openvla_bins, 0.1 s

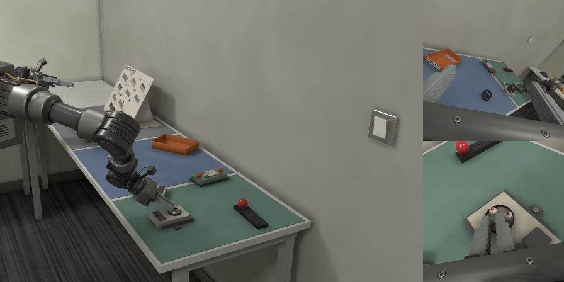R -142 226 1638, 80 56 23, 2 35 -94, 10. L -658 -258 2113, 96 18 -21, -21 -2 -98, 110. Base. Camera 826, 3 -94 -35

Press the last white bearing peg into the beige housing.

128 130 128 128 128 128 12 128 128 128 128 128 128 255 128 128 128
